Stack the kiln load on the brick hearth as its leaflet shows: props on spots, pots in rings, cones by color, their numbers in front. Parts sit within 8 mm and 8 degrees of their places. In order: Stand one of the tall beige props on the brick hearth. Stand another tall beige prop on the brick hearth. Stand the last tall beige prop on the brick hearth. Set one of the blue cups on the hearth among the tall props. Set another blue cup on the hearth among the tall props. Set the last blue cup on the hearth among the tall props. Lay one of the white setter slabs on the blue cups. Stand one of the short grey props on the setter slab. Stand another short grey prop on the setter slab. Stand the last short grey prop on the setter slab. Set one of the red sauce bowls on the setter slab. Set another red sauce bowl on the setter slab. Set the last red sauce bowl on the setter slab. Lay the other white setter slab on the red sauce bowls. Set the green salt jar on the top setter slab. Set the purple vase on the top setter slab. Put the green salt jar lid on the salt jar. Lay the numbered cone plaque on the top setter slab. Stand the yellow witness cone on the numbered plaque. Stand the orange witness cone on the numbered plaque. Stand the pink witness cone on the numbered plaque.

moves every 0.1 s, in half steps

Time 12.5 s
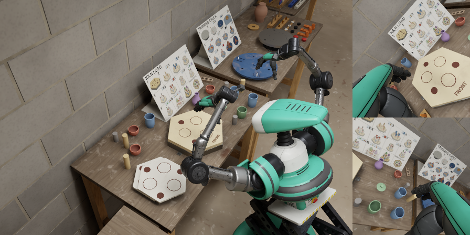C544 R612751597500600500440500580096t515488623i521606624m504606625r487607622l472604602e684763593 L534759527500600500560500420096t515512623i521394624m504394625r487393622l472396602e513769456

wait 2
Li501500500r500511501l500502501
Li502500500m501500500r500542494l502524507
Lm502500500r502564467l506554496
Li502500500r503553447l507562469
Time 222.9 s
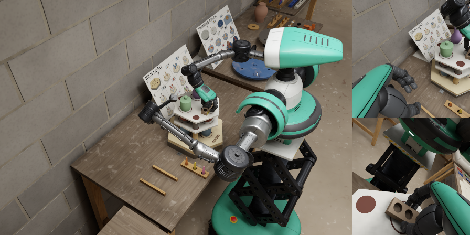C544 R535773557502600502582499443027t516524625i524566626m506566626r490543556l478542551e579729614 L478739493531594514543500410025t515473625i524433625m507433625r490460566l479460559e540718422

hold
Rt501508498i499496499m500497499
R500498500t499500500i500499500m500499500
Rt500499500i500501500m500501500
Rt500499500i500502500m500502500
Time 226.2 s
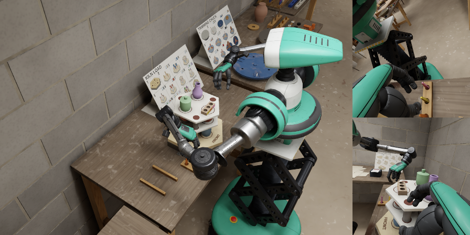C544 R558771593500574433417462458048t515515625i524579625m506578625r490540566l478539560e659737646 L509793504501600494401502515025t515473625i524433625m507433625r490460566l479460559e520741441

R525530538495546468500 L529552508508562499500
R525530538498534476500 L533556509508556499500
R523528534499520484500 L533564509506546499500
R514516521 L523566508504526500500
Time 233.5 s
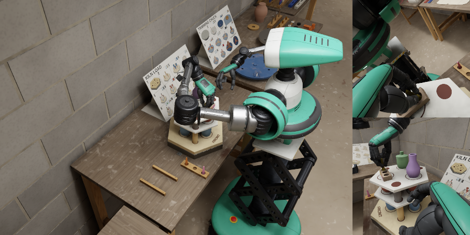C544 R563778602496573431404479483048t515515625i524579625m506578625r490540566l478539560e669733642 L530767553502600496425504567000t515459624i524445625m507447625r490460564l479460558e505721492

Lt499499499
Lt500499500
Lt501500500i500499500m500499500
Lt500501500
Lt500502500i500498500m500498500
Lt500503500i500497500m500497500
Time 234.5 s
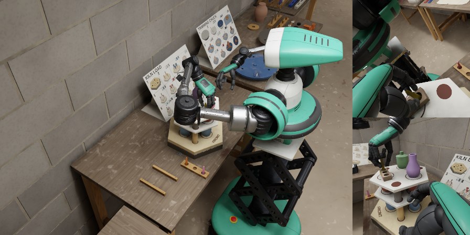C544 R563778602496573431404479483048t515515625i524579625m506578625r490540566l478539560e669733642 L530767553502600496425504567018t515469625i524435625m507437625r490460565l479460558e505721492

Ll500500501
hold
hold
hold
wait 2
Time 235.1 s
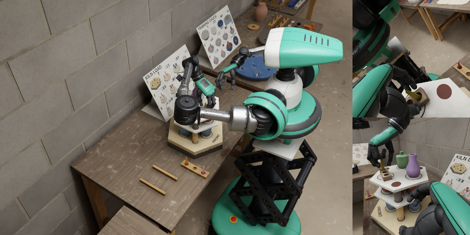C544 R563778602496573431404479483048t515515625i524579625m506578625r490540566l478539560e669733642 L530767553502600496425504567026t515474625i524433625m507433625r490460566l478460559e505721492

L500482498e502482498
L500462498e502478498
L498448494e501480494
L493448487e503476488
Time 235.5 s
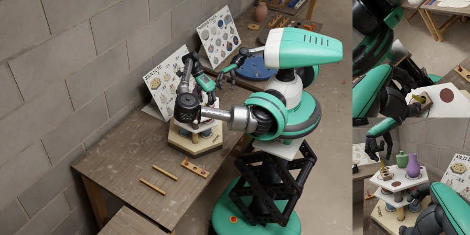C544 R563778602496573431404479483048t515515625i524579625m506578625r490540566l478539560e669733642 L530759552502600496426504567026t515474625i524433625m507432625r490460566l478460559e505718492

L475454462500498500500e502464458
Re500500500 L460466435502496500500e502470430
L453496418500496500500e505494415
L451514416502496502500e509498413
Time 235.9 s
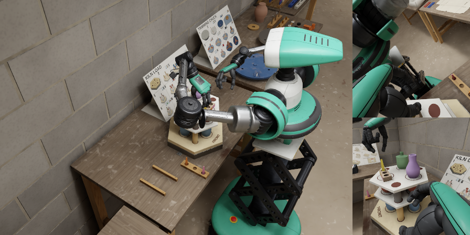C544 R563778602496573431404479483048t515515625i524579625m506578625r490540566l478539560e669733642 L521754538501600497424503565026t515474625i524433625m507432625r490460566l478460559e506712479

L455560419500494502500e505520419
L458588427500494502500e510538425
L463606437500494500500e509542441
L467614445502494500500
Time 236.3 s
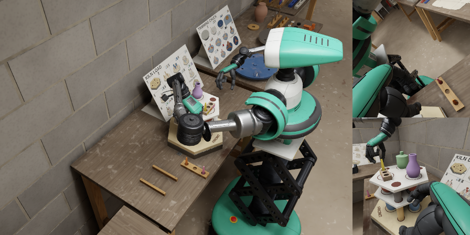C544 R563778602496573431404479483048t515515625i524579625m506578625r490540566l478539560e669733642 L513771525501600498421502562026t515474625i524433625m507432625r490460566l478460559e508719463

L474618452502494502500
L476620458500494502500
L483624467500494502500e503534490
L488622479502496502500e500530500
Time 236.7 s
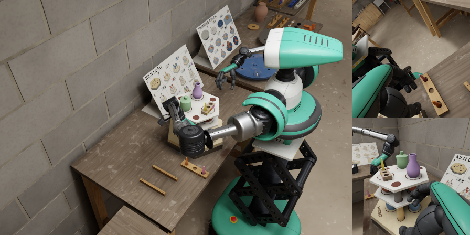C544 R563778602496573431404479483048t515515625i524579625m506578625r490540566l478539560e669733642 L508800515501600499418501558026t515474625i524433625m507432625r490460566l478460559e509728457

L493602489502498502500e497528510
L498576494e497522512
L502540500
L502514500
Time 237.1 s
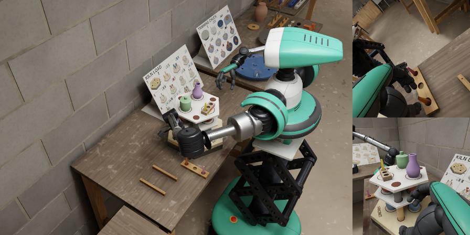C544 R563778602496573431404479483048t515515625i524579625m506578625r490540566l478539560e669733642 L507814515500600500418500557026t515474625i524433625m507432625r490460566l478460559e508732460

hold
hold
L498512498t500496500i500502500m500502500
L498528498t500493500i500504500m500504500
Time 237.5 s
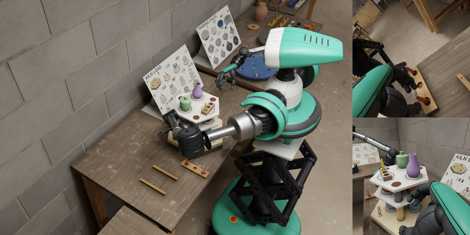C544 R563778602496573431404479483048t515515625i524579625m506578625r490540566l478539560e669733642 L507816514500600500418500557024t516472625i524434625m507433625r490460566l478460559e508733460

L498536498i500504500
L498534500t499495500i500504500m500504500
L500532500t499495500i500504500m500504500
L500528500t500496500i500504500m500504500
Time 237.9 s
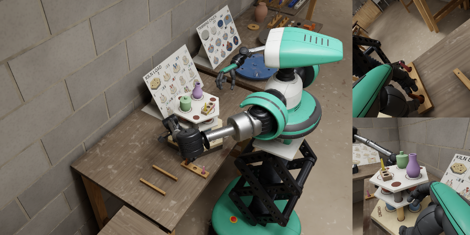C544 R563778602496573431404479483048t515515625i524579625m506578625r490540566l478539560e669733642 L507823514500600500418500557011t515465625i524439625m507438625r490460566l478460559e508736462

L502518500t500495500i500505500m500504500
Lt500495500i500505500m500504500
Lt500495500i500505500m500504500
Lt500495500i500505500m500504500
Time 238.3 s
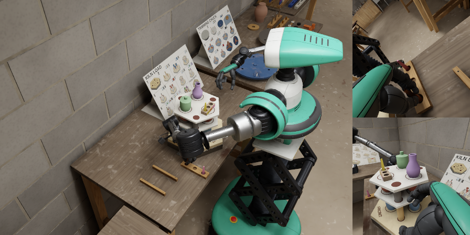C544 R563778602496573431404479483048t515515625i524579625m506578625r490540566l478539560e669733642 L507825514500600500418500557001t515460625i524445625m507443625r490460566l478460559e508737463

Li500505500m500505500
Lt500499500m500505500
Lt500497498i499501499m500500499
Lr500500499l501500499
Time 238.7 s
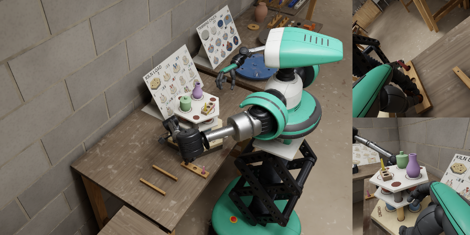C544 R563778602496573431404479483048t515515625i524579625m506578625r490540566l478539560e669733642 L507825514500600500418500557000t515460625i524447625m507445625r490460566l478460559e508737463

Lr500500498
hold
L500498500
L500488500
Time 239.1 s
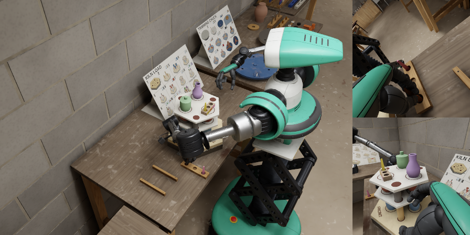C544 R563778602496573431404479483048t515515625i524579625m506578625r490540566l478539560e669733642 L507824514500600500418500557000t515459624i524446625m507444625r490460564l479460558e508737463

L500476500
L500468500
L500462500
L500436500e503474484
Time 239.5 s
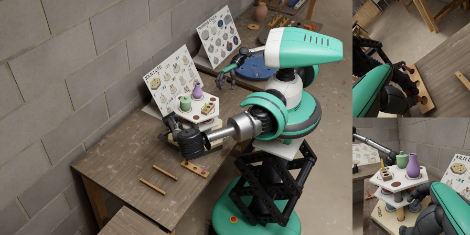C544 R563778602496573431404479483048t515515625i524579625m506578625r490540566l478539560e669733642 L507817514500600500418500557000t515459624i524446625m507444625r490460564l479460558e508735460

L502406504e504462480
L507384511498496498500
L511372517
L514368525498496498500
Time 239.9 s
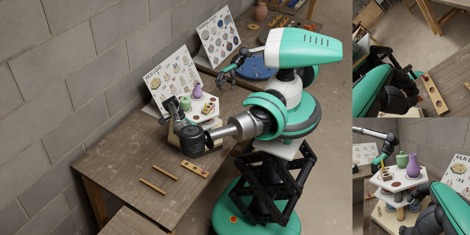C544 R563778602496573431404479483048t515515625i524579625m506578625r490540566l478539560e669733642 L508792517500600500417500556000t515458624i524446625m507444625r490460564l479460558e509727457

L519368533498496498500e497458512
L526372542498494498500
L530374550498494496500
L535380557498496496500
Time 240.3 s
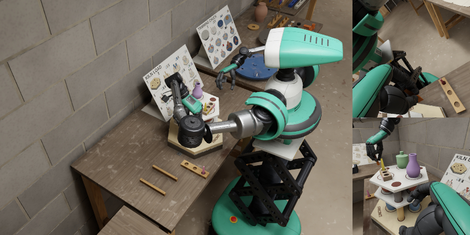C544 R563778602496573431404479483048t515515625i524579625m506578625r490540566l478539560e669733642 L514765526502600499415502553000t515458624i524446625m507444625r490460564l479460558e508719461

L537384563498496498500e493452557
L544394573498496498500e494448569
L551410582498494498500e497452579
L558444591500494496500e499462586
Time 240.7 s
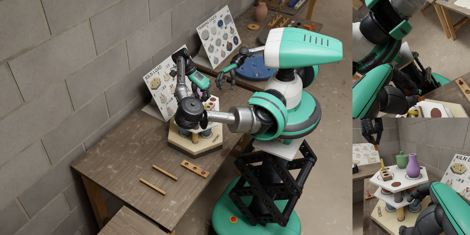C544 R563778602496573431404479483048t515515625i524579625m506578625r490540566l478539560e669733642 L524745541503600497413504550000t515458624i524446625m507444625r490460564l479460558e507709475

L560482595
L551530582500496498500
L539566563
L523582536e495528533
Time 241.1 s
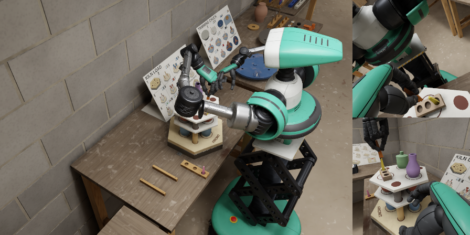C544 R563778602496573431404479483048t515515625i524579625m506578625r490540566l478539560e669733642 L534752557504600497412505548000t515458624i524446625m507444625r490460564l479460558e507709490

L511576515e495522512
L504546504e498514502
L502516500e498508498
hold
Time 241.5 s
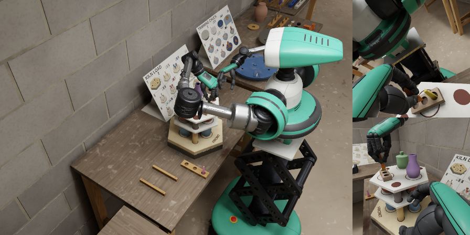C544 R563778602496573431404479483048t515515625i524579625m506578625r490540566l478539560e669733642 L535760558504600497412505548000t515458624i524446625m507444625r490460564l479460558e506712492

hold
L496512502496498496500
L494524502492498495500
L496520502492500495500
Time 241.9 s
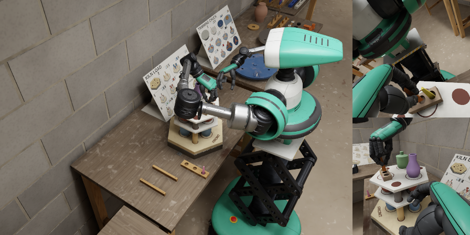C544 R563778602496573431404479483048t515515625i524579625m506578625r490540566l478539560e669733642 L534764558507600494412509547000t515458624i524446625m507444625r490460564l479460558e506714494

hold
hold
hold
hold
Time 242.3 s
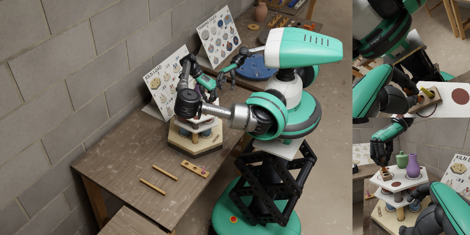C544 R563778602496573431404479483048t515515625i524579625m506578625r490540566l478539560e669733642 L534764558507599493412510547000t515458624i524446625m507444625r490460564l479460558e506714495

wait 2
L500506500
L502514500
L502520500
L500518500
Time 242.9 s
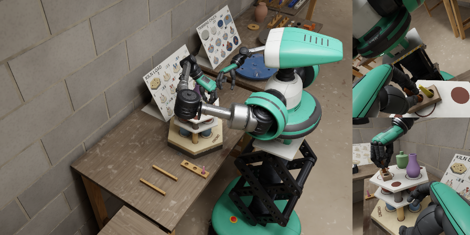C544 R563778602496573431404479483048t515515625i524579625m506578625r490540566l478539560e669733642 L534766558507599493412510547000t515458624i524446625m507444625r490460564l479460558e506716495

L500510500
hold
hold
hold
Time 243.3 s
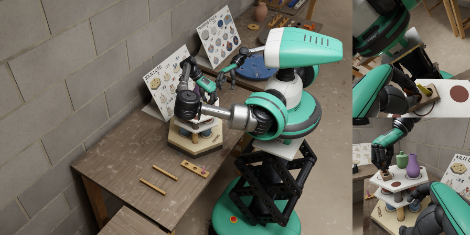C544 R563778602496573431404479483048t515515625i524579625m506578625r490540566l478539560e669733642 L534768558507599493412510547000t515458624i524446625m507444625r490460564l479460558e506716495

Lt501499500m500501500l500500499
Lt500499500i500501500
Lt500501500i500499500m500499500l500500501
Lt500501500i500498500m500498500l500500501
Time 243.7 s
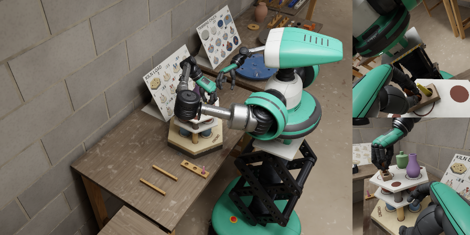C544 R563778602496573431404479483048t515515625i524579625m506578625r490540566l478539560e669733642 L534768558507599493412510547000t515459624i524446625m507444625r490460564l479460558e506716495

Lt500502500i500497500m500497500
Lt500503500i500497500m500497500
Lt500507500i500494500m500494500r500500501
Lt500512500i500489500m500490500
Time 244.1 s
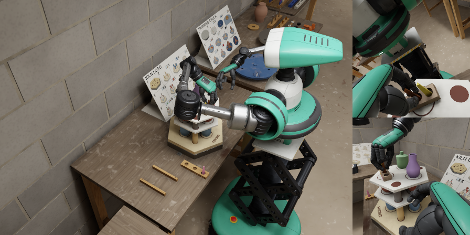C544 R563778602496573431404479483048t515515625i524579625m506578625r490540566l478539560e669733642 L534768558507599493412510547006t515462624i524442625m507440625r490460564l479460558e506716495

Lt500511500r500500502l500500501
Lm500496500
Li500498500m500499501
hold
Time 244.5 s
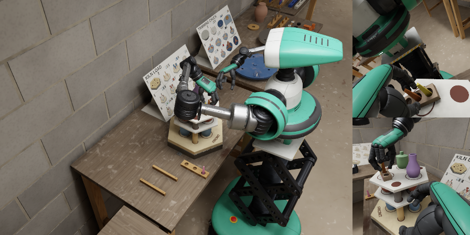C544 R563778602496573431404479483048t515515625i524579625m506578625r490540566l478539560e669733642 L534768558507599493412510547025t514473624i524433625m507432625r490460566l479460559e506716495

hold
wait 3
L500480500
L500460498e504476496
L498448496
